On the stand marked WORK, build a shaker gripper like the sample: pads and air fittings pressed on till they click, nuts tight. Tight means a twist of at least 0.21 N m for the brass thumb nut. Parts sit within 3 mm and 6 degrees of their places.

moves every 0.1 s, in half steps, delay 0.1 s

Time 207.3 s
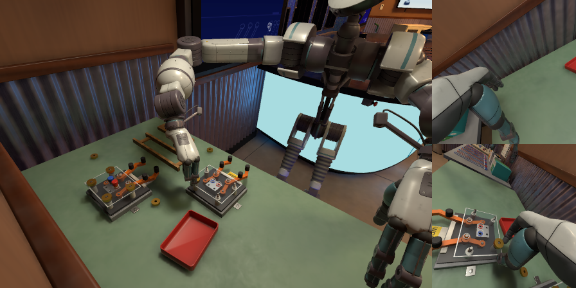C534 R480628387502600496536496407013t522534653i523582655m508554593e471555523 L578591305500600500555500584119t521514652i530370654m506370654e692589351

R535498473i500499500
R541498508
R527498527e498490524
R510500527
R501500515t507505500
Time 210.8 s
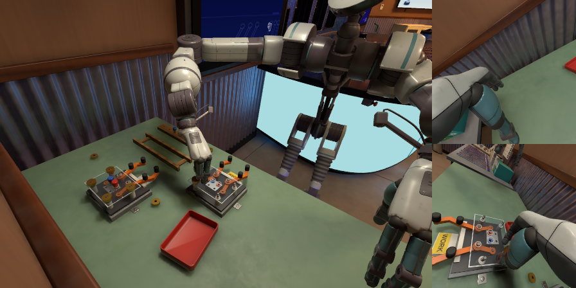C534 R489628392501600496536496407012t524536653i523582655m508554593e471554528 L578591305500600500555500584119t521514652i530370654m506370654e692589351

R447500481t498498500
R445502481
R473502465i500492499e499498463
R509500453e499494451
R535498473i500499500
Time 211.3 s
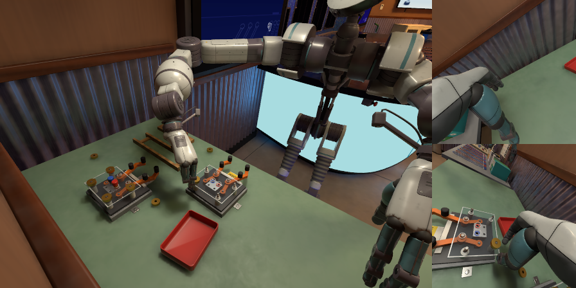C534 R481629384502600496536496407013t522534653i523581655m508554593e471555520 L577591306500600500555500584119t521514652i530370654m506370654e692589351

R546498505
R551500520i500501500
R552500523
R529500536t510510500
R496498544t507511499
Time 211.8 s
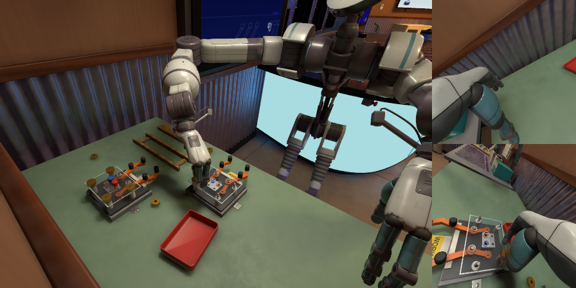C534 R491628387502600496536496407018t520530654i523582655m508554593e471554522 L577591306500600500555500584119t521514652i530370654m506370654e692589351

R467500525t502503500e501498529
R456502496t499499500e499498494
R449502482t498498500e499500479
R445504481i499495499
R473502465i500491499
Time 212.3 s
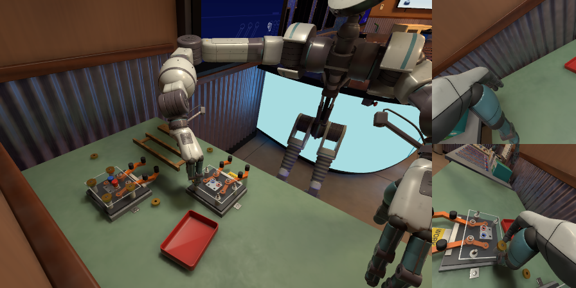C534 R483628389502600496537496407016t522534653i523588656m508554593e471554525 L578591305500600500555500584119t521514652i530370654m506370654e692589351

R509500453t499500500i500495499
R537498474i500499500
R546498505i500501500
R551498518e500490518
R553500521t508504500e500490518
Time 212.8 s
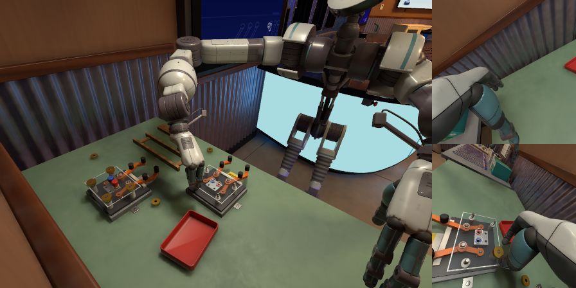C534 R486628384501600496536496407019t513528653i523581655m508554593e471554520 L578591305500600500555500584119t521514652i530370654m506370654e692589351

R529500536t511510499e500494533
R495502546t508512499e501500549
R467500525t501504500e501502531
R456502496t498499500e499504494
R447500481e500502484
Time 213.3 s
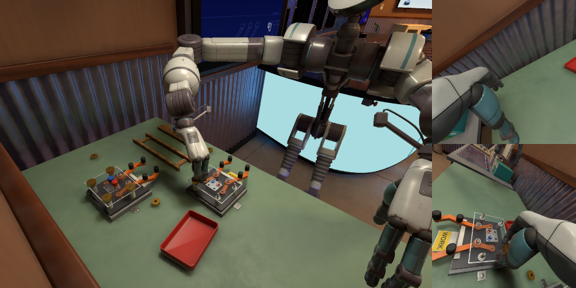C534 R487628391502600495537495407014t523536653i523586656m508554593e471553527 L578590306500600500555500584119t521514652i530370654m506370654e692589351

R445504481e500506482
R475504465i500492499e500504465
R509502453e499500451
R535500473i500499500
R542498506i500501500
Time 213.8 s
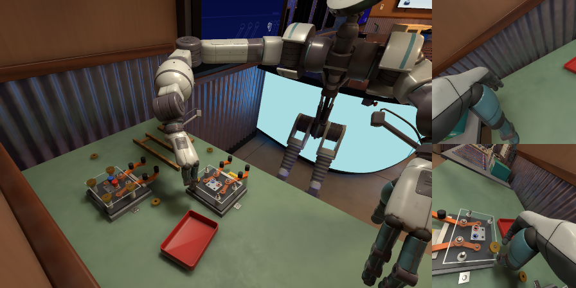C534 R482628383502600496536496407013t522534653i523581655m508554593e471554519 L577591306500600500555500584119t521514652i530370654m506370654e692589351

R525498524
R508498527
R500500516t507506500
Rt505505500
Rt501501500
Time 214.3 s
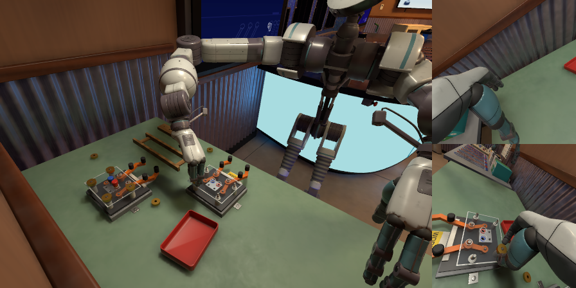C534 R486628388502600496536496407013t522534653i523582655m508554593e471554523 L578591306500600500555500584119t521514652i530370654m506370654e692589351

Rt500501500
R500500502
R498500510
R490502514t499502500
R473502510t499500500
